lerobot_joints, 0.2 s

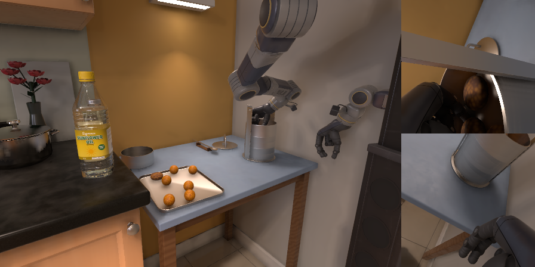R joints -24 -31 -6 125 -10 -68 15, 258 -105 107, -16 -5 -99, 95 26 -17, 25, tips 15 26 124, 23 67 125, 6 67 125, -10 40 66, -21 39 59. L joints -3 56 -77 58 15 -102 70, 530 76 139, -22 45 -86, -92 -39 4, 25, tips 14 -19 124, 15 -73 125, 6 -44 66, -10 -42 59, -22 -40 54. Torso joints 696. Base. Camera -450 499 403, 95 -16 -26, -17 -99 0
{"right_j1.pos": -24.0, "right_j2.pos": -31.0, "right_j3.pos": -6.0, "right_j4.pos": 125.0, "right_j5.pos": -10.1, "right_j6.pos": -67.6, "right_j7.pos": 14.6, "right_grip.pos": 26, "right_thumb_x.pos": 15.1, "right_thumb_y.pos": 26.4, "right_thumb_z.pos": 124.2, "right_index_x.pos": 23.5, "right_index_y.pos": 66.5, "right_index_z.pos": 125.2, "right_middle_x.pos": 5.8, "right_middle_y.pos": 67.1, "right_middle_z.pos": 125.2, "right_ring_x.pos": -10.3, "right_ring_y.pos": 40.4, "right_ring_z.pos": 65.9, "right_little_x.pos": -21.3, "right_little_y.pos": 38.7, "right_little_z.pos": 59.3, "left_j1.pos": -3.1, "left_j2.pos": 55.7, "left_j3.pos": -77.1, "left_j4.pos": 57.5, "left_j5.pos": 14.5, "left_j6.pos": -102.0, "left_j7.pos": 70.0, "left_grip.pos": 26, "left_thumb_x.pos": 13.8, "left_thumb_y.pos": -19.2, "left_thumb_z.pos": 124.3, "left_index_x.pos": 14.8, "left_index_y.pos": -73.4, "left_index_z.pos": 125.3, "left_middle_x.pos": 6.2, "left_middle_y.pos": -44.3, "left_middle_z.pos": 66.2, "left_ring_x.pos": -10.0, "left_ring_y.pos": -41.6, "left_ring_z.pos": 59.3, "left_little_x.pos": -21.8, "left_little_y.pos": -40.2, "left_little_z.pos": 53.8, "t1.pos": 695.7, "forward.pos": 0.0, "left.pos": 0.0, "turn_left.pos": 0.0}

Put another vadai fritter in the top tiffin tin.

{"right_j1.pos": -24.0, "right_j2.pos": -30.9, "right_j3.pos": -6.0, "right_j4.pos": 125.0, "right_j5.pos": -10.1, "right_j6.pos": -67.6, "right_j7.pos": 14.6, "right_grip.pos": 26, "right_thumb_x.pos": 15.1, "right_thumb_y.pos": 26.2, "right_thumb_z.pos": 123.9, "right_index_x.pos": 23.5, "right_index_y.pos": 67.2, "right_index_z.pos": 125.9, "right_middle_x.pos": 5.7, "right_middle_y.pos": 67.6, "right_middle_z.pos": 125.3, "right_ring_x.pos": -10.4, "right_ring_y.pos": 40.5, "right_ring_z.pos": 65.4, "right_little_x.pos": -20.9, "right_little_y.pos": 38.7, "right_little_z.pos": 59.3, "left_j1.pos": -3.2, "left_j2.pos": 55.6, "left_j3.pos": -77.1, "left_j4.pos": 57.5, "left_j5.pos": 14.5, "left_j6.pos": -101.9, "left_j7.pos": 70.1, "left_grip.pos": 28, "left_thumb_x.pos": 14.8, "left_thumb_y.pos": -17.2, "left_thumb_z.pos": 124.3, "left_index_x.pos": 14.8, "left_index_y.pos": -75.4, "left_index_z.pos": 125.3, "left_middle_x.pos": 6.2, "left_middle_y.pos": -44.4, "left_middle_z.pos": 66.2, "left_ring_x.pos": -10.5, "left_ring_y.pos": -41.1, "left_ring_z.pos": 59.9, "left_little_x.pos": -21.6, "left_little_y.pos": -40.2, "left_little_z.pos": 53.6, "t1.pos": 695.7, "forward.pos": 0.0, "left.pos": 0.0, "turn_left.pos": 0.0}
